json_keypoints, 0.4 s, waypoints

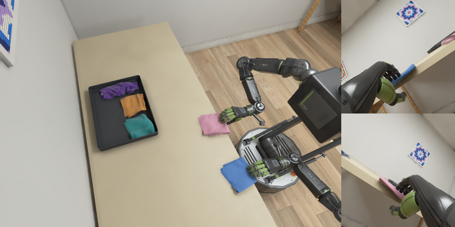R 454 -173 771, 82 0 -57, 57 -2 82, 47, tips 15 16 125, 21 78 125, 4 78 126, -12 77 122, -27 79 109. L 456 122 769, 83 -6 -56, -56 4 -83, 46, tips 15 -16 124, 21 -78 125, 3 -77 125, -13 -77 122, -27 -79 109. Base. Camera 959 274 1835, -18 -49 -85, -94 34 0
{"right": {"points": [354.7, -172.4, 839.3, 434.6, -172.4, 743.8, 472.4, -173.4, 798.7], "thumb": [15.3, 16.0, 124.6], "index": [20.9, 77.7, 125.3], "middle": [4.4, 77.6, 125.6], "ring": [-12.3, 76.8, 121.8], "little": [-27.5, 78.7, 109.5]}, "left": {"points": [356.5, 129.6, 835.7, 437.2, 123.8, 741.2, 474.0, 120.8, 795.9], "thumb": [14.8, -16.5, 124.3], "index": [21.3, -77.6, 125.0], "middle": [3.4, -77.3, 125.1], "ring": [-12.8, -77.5, 121.7], "little": [-27.2, -79.2, 109.5]}, "base": [0.0, 0.0, 0.000]}

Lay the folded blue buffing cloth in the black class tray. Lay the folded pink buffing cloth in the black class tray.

{"right": {"points": [357.6, -172.1, 844.5, 440.4, -172.1, 753.6, 471.1, -172.9, 797.3], "thumb": [15.4, 23.6, 124.1], "index": [20.9, 70.2, 125.3], "middle": [4.4, 70.6, 125.1], "ring": [-12.3, 70.7, 121.8], "little": [-27.4, 72.4, 109.5]}, "left": {"points": [362.7, 130.2, 846.4, 443.4, 124.7, 752.0, 479.7, 121.6, 805.4], "thumb": [15.0, -16.6, 124.3], "index": [21.3, -77.3, 125.0], "middle": [4.3, -77.6, 125.0], "ring": [-12.8, -77.6, 121.7], "little": [-27.2, -79.4, 109.5]}, "base": [-0.1, 0.1, 0.000]}
